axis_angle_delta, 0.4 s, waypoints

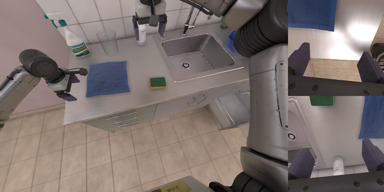R 615 -143 1192, 0 0 -100, 0 100 0, 94. L 543 259 1024, 0 0 -100, -99 12 0, 94. Base. Head -15 64. Camera 220 -16 1444, 42 -11 -90, -26 -97 0

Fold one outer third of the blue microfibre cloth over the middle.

right position: -0.8 1.7 -2.0; rotation: 0.00 0.00 -1.00 9.6; gripper: 5.4
left position: 0.1 -0.3 -0.6; rotation: -0.66 -0.15 0.74 0.1; gripper: 5.5
